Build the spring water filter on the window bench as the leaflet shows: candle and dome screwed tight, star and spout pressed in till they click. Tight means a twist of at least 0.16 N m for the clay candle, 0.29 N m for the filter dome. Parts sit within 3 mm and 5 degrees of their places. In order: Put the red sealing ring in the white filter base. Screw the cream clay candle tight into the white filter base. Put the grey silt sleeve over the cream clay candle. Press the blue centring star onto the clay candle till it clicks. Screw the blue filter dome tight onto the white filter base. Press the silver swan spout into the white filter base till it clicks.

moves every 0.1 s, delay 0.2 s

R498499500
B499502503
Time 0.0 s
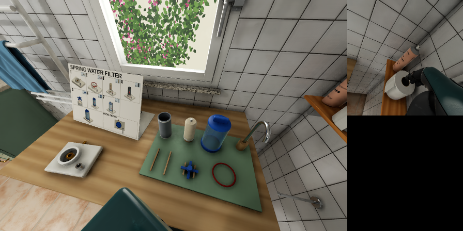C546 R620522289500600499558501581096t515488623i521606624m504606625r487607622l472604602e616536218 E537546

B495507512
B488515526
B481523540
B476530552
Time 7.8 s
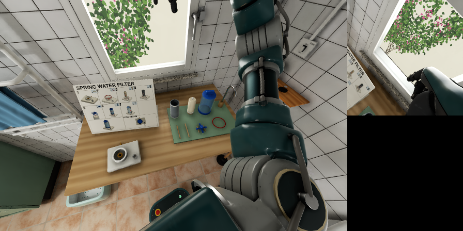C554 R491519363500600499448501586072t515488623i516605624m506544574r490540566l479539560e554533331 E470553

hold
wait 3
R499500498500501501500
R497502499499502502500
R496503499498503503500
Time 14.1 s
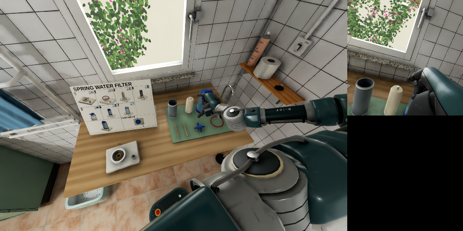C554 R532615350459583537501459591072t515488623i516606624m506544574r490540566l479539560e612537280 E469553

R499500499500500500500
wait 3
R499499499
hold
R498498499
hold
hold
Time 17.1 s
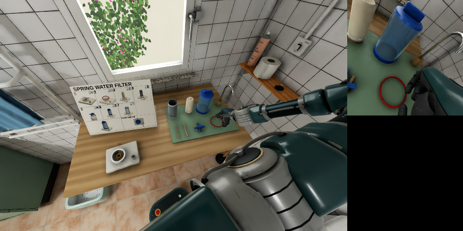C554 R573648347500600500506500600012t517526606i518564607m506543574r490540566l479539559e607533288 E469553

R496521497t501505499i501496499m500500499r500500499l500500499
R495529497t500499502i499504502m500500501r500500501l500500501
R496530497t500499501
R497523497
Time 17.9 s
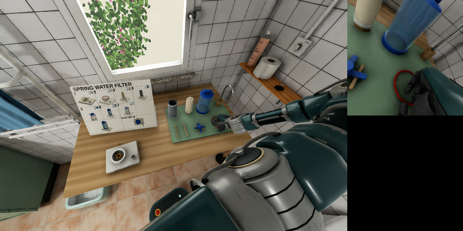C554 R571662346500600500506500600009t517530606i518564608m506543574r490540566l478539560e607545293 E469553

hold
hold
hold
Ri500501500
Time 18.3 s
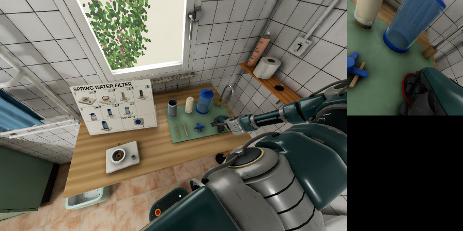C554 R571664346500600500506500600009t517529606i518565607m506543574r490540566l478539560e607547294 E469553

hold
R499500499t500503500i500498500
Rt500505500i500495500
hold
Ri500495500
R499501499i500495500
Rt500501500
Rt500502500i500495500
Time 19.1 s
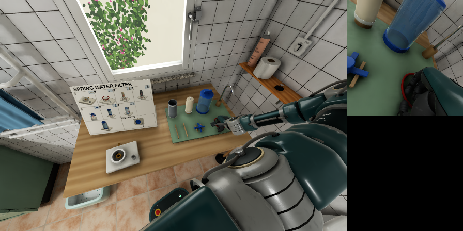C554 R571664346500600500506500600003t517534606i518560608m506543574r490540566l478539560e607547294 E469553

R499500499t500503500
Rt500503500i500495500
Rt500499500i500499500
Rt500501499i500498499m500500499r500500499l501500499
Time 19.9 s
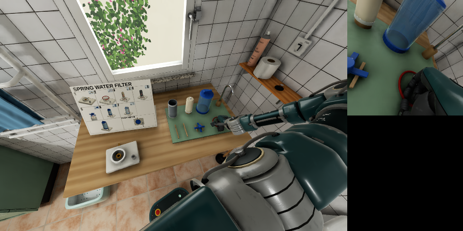C554 R571664346500600500506500600000t517537606i519554607m506543573r490540565l479539558e607547294 E469553

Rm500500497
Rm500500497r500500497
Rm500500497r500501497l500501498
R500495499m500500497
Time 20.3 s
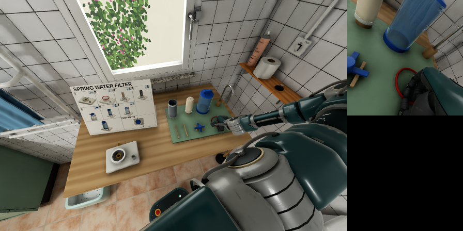C554 R571664346500600500506500600000t518537606i519553607m506544569r490540561l479540555e607547294 E469553

R500489499
R495480499500500500500
R486474498t500503499i500497499m500501499r499501499l500501499
R472473495500498500500
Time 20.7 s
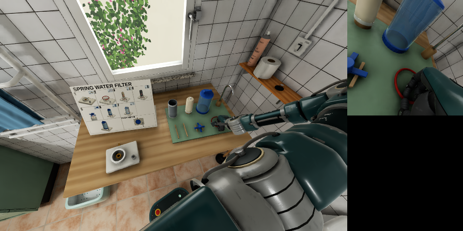C554 R571663346500600500506500600000t518537606i519553607m507544565r490541558l479541553e607545293 E469553

R454478490500495500500
R442484487499492500500
R437488485499489500500
R436491483499486500500
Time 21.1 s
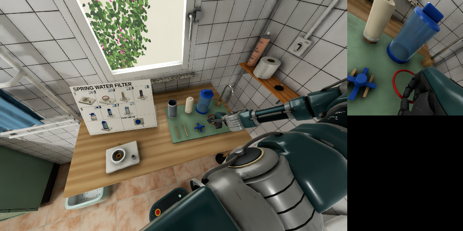C554 R561653344500600500503500600000t517537606i519553607m507544564r490542558l478542552e607542292 E469553

R436494482499485500500
R436495481499484500500
R436496480499484500500
R437496479499484500500
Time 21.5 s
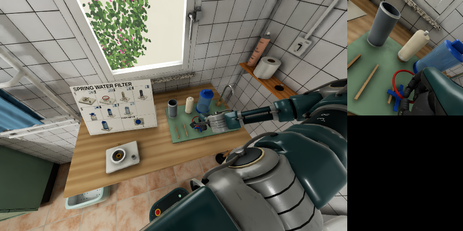C554 R536649337500600498485502599000t517537606i519553608m507545564r490542558l478542552e605552297 E469553

R437497478499484500500
R438498477499484500500
R438498476499484500500e465544521
R438499475499484500500e459541521
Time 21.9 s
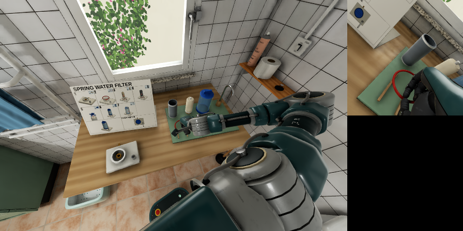C554 R511648329501600497464504593000t517537606i519553608m507545564r490542558l478542552e598570305 E469553

R438499474499484500500e454539520
R439499473500484500500e450537517
R440499472500484500500e447533515
R440499472499484499500e444528513
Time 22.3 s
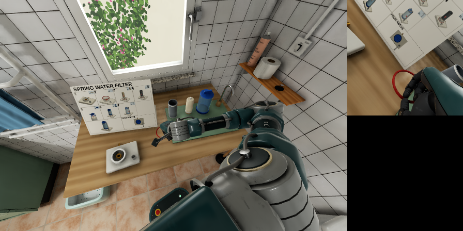C554 R487647319502600495444505583000t517537606i519553608m507545564r490542558l478542552e581588313 E469553

R441500471499484499500e442524510
R441500470500485500500e441520507
R441500468500487500500
R445499469500490500500
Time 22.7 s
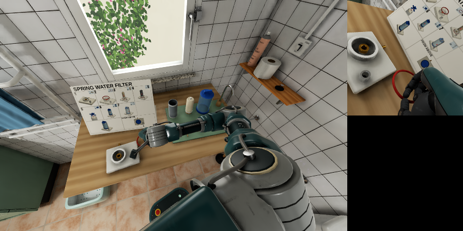C554 R463647308505600495427507568000t517537606i519553608m507545564r490542558l478542552e559601318 E469553

R451500471500493500500
R462500477500496500500
R473500483
R485500489e483501498
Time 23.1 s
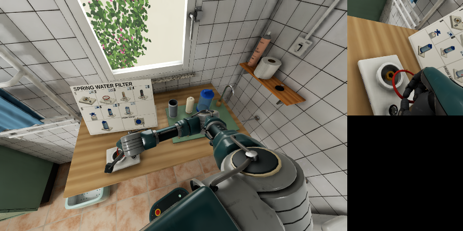C554 R441647296506600496418507556000t517537606i519553608m507545564r490542558l478542552e535607318 E469553

hold
R498500498
hold
hold
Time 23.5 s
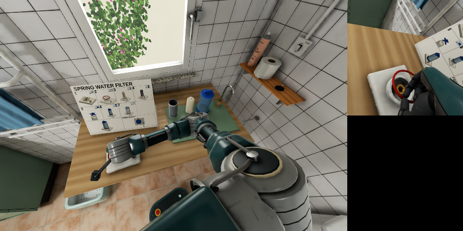C554 R434647292506600496417507555000t517537606i519553608m507545564r490542558l478542552e526609317 E469553

hold
hold
hold
R500500498
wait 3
R502505498497500503500
R504510498494500506500
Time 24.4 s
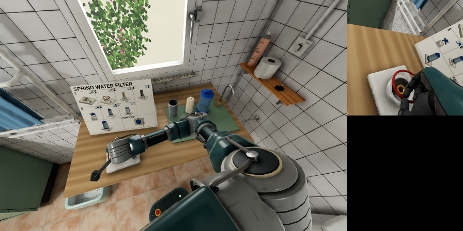C554 R434647291506600496417507555000t517537606i519553608m507545564r490542558l478542552e526609316 E469553

R506514499493500507500
R504514499494500506500
R501515498i501496498r500501500
R499514498i501497498
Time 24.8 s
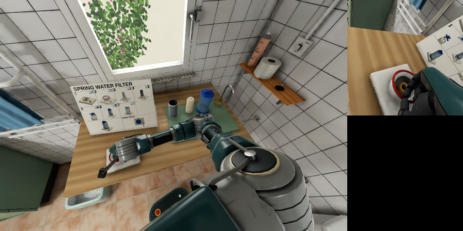C554 R435651291498599488416505554000t517537606i519553608m507545564r490542558l478542552e532610315 E469553

R499509498500499500500t500501500i500499500r500500499
R500503499500498500500t500499500i500501500r500499500
Ri500502500
R500498499t500497500i500503500
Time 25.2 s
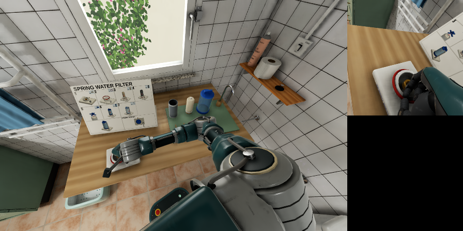C554 R435656291497599486416505554000t518537606i519553608m507545564r490542557l478542552e535612314 E469553

R500489499t500494500i499507500m500499503r500500502l500499501
R500479499t500491501i498510500m500499506r500498503l500500503
R500472499t500494501m500499507r500499506l500498505
R500474498t500497500i499505500m500500506l500499503e495490509
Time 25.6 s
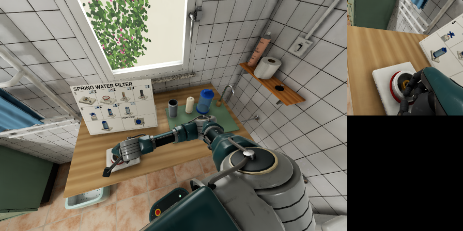C554 R435653291497599486415505553003t517533606i519558608m507544566r490541558l478541553e535612314 E469553

R499482498
Rm500500502r500500502l500500502
Rr500500502
Rm500500501r500500502
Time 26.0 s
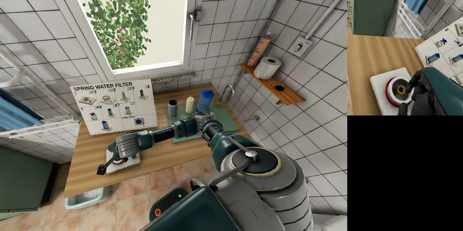C554 R435645291497599486415505553010t517529606i517565608m507543573r490540564l478540556e534608317 E469553

Rl501500501
Rt500499501i500502502m500500501
Rt501493509i499509511m499500509
Rt501481517i500524518m498514535
Rt501468516i504533514m499544548
Rt498468508i506526505m501558539l500499501
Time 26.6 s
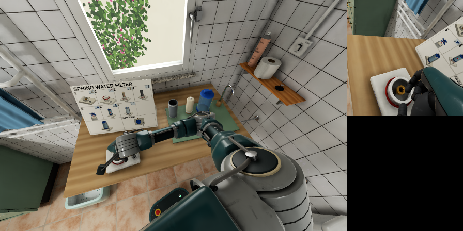C554 R435645291497599486415505553014t518527609i517568612m506543576r490540566l479540559e534608317 E469553

Ri506515499m501543518
Rt497490498i504506498m501523501
Rm500511499
Ri501504499
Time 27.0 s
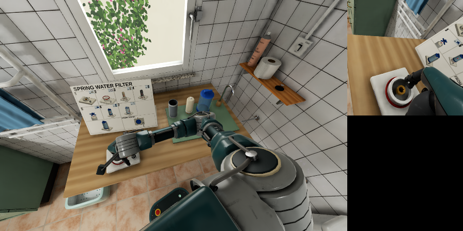C554 R435645291497599486415505553091t517491624i522601626m506596626r490540566l479539559e533608317 E469553

hold
hold
R503490502
R508481506500498500500t500508501i500495501m500497500
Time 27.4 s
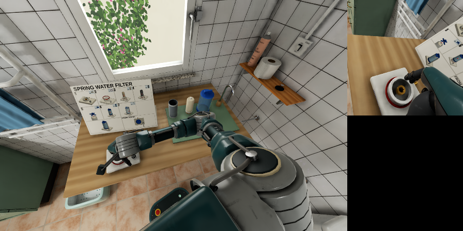C554 R435645291497599486415505553096t515488623i524605624m506606625r490540566l478539559e534608317 E469553

R519473518501495500500t500513501i500489501m500492500
R531472529501491500500t500516501i500486501m500488500
R539474537501485500500t499508500i500488500m500488500
R542478538501479499500t499506500i500496500m500489500
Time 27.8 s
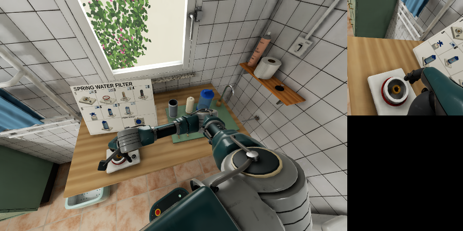C554 R439639294497599486414505550091t516495624i524600625m506603625r490540566l478539559e538605320 E469553

R542482538502476499500i500496500m500495500
R541483538502476500500t500503500i499500500m501500500
R541485539502476501500t501506500i500497500m500499500r500500499l501500499
R542486540502475501500t501500500i500499500m500498500r500501500l501500500
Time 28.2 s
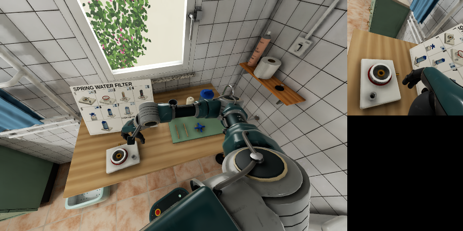C554 R455630310501599488404504527069t515505624i524590626m506589625r490540566l478539559e558589325 E469553

R543488539502475501500t500499500m500497500r500500501
R542487539502475501500r500500501
R542488538501474501500
R542489538501474501500
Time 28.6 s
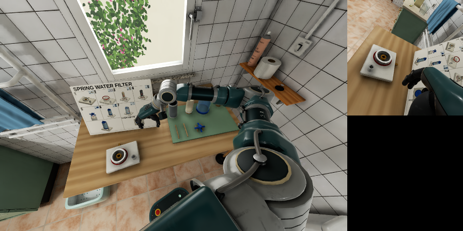C554 R472624326503600492400502493065t515508624i524587626m506588625r490540566l479539559e575577322 E469553

R542490538502474501500e504490500
R543491538502475501500
R543491539502475501500
R543493539501475501500
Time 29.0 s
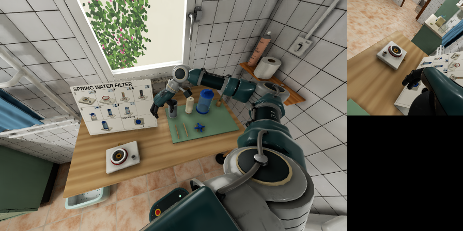C554 R489620343502600495409500459066t515507624i524587626m506587625r490540566l479539559e580572321 E469553

R543493539501475501500
R544495539501476500500
R545496540502480500500
R542500538501485500500
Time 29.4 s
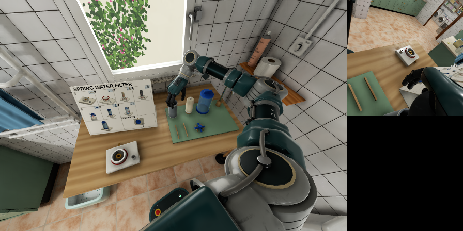C554 R506617359500600498428498431066t515507624i524587626m506587625r490540566l479539559e577571323 E469553

R533504530501491499500e481494511
R522508519
R511506508
hold
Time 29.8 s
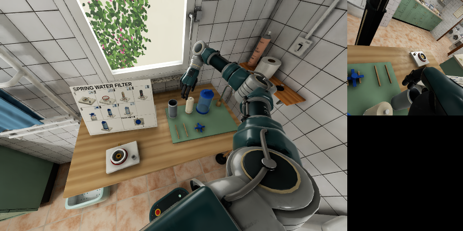C554 R522617375498600499444498417066t515507624i524587626m506587625r490540566l479539559e570570326 E469553

hold
hold
hold
R500507498500495500500
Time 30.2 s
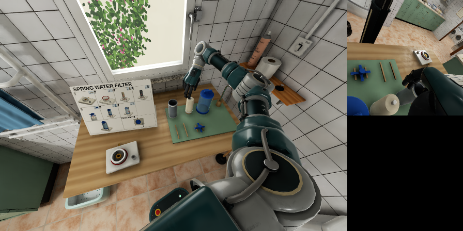C554 R525618378499600499445499417066t515507624i524587626m506587625r490540566l479539559e569569327 E469553

R501516497500491500500
R500529497500492500500
R500535498t500503500i500498500m500497500
R500532498t500509500i500492500m500492500
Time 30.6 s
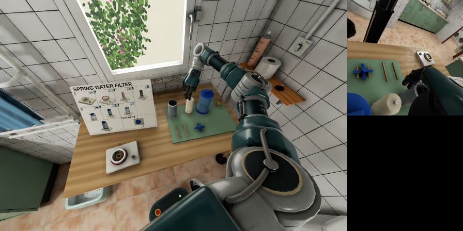C554 R525621378499600499450499414066t515507624i524587626m506587625r490540566l479539559e567571328 E469553

R500521498t500512500i500489500m500488500
R500510498t500512500i500489500m500488500
Rt500501500i500499500m500499500
Rt501509499i500497499m500497499r500500498l500500499
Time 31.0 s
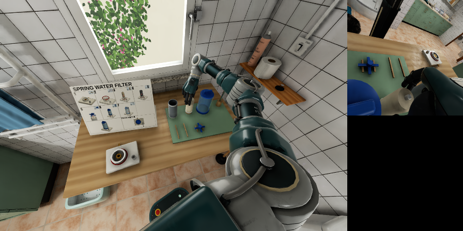C554 R526634377499600499452499412051t515514624i524581626m506580625r490540566l479539559e565575328 E469553

Rt501519496i499492498m500492497r500500497l500500497
Rt502527493i499487497m499487496
Rr500500497l501500497
Rt502526493i499485497m500485496r500500497l501501497
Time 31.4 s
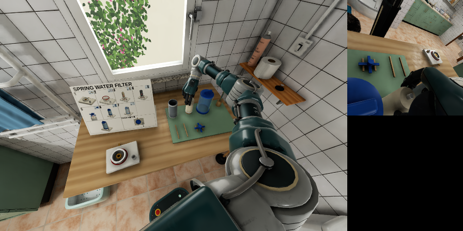C554 R526635377499600499452499412042t515519624i524577625m506577625r490540565l479539558e564576328 E469553

hold
Rm500485496r500500497l500500498
Rt502527493i498485498l500500498
Rr500501497l500500498
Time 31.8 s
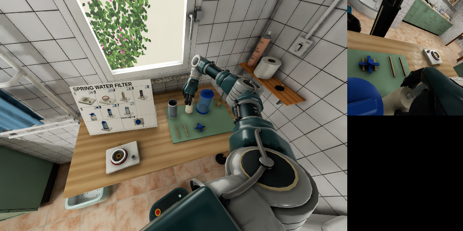C554 R525635377500600499452499412041t515520624i524576625m506576625r490540561l479540555e564576328 E469553

R500498498
hold
Rr500501498l500501499
hold
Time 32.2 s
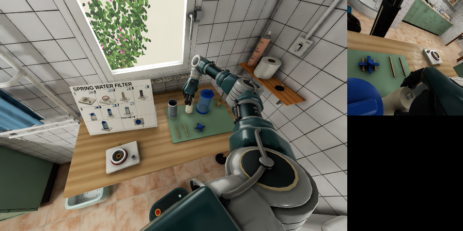C554 R526635377500600499452499412041t515520624i524576625m506575625r490541558l479540552e565576328 E469553

hold
R499491498r499501499l500501499
R499483497
R497475492500499500500
R493471484500498500500
R484473470500494500500
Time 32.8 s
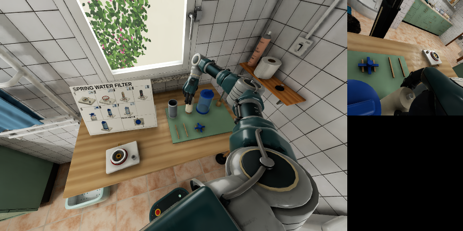C554 R525632377500600499452499412041t515520624i524576625m506575625r490542556l478541551e565575327 E469553

R476478457500490500500e517494493
R470486450500484500500
R467489449500480500500
R464493451499477500500
